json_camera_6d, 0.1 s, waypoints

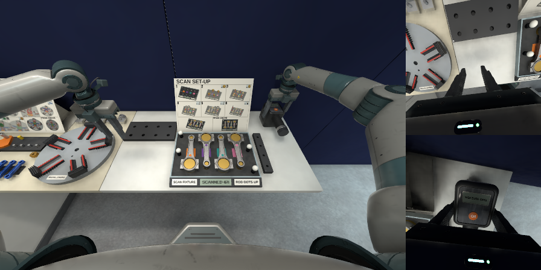R 419 -119 813, 0 64 76, 100 -2 1, 94. L -372 1 580, 0 64 77, 100 0 0, 46. Base. Head 0 50. Camera 599, 0 -64 -77
{"right": {"position": [0.419, -0.119, 0.813], "rotation": [-0.021, -0.765, 0.644, 1.000, -0.019, 0.010], "gripper": 0.094}, "left": {"position": [-0.372, 0.001, 0.580], "rotation": [0.001, -0.768, 0.640, 1.000, 0.001, 0.000], "gripper": 0.046}, "base": [0.000, 0.000, 0.000], "head": [0.001, 0.871]}

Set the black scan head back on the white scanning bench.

{"right": {"position": [0.419, -0.119, 0.813], "rotation": [-0.018, -0.763, 0.647, 1.000, -0.016, 0.009], "gripper": 0.128}, "left": {"position": [-0.372, 0.001, 0.580], "rotation": [0.006, -0.770, 0.638, 1.000, 0.004, -0.003], "gripper": 0.046}, "base": [0.000, 0.000, 0.000], "head": [-0.001, 0.872]}
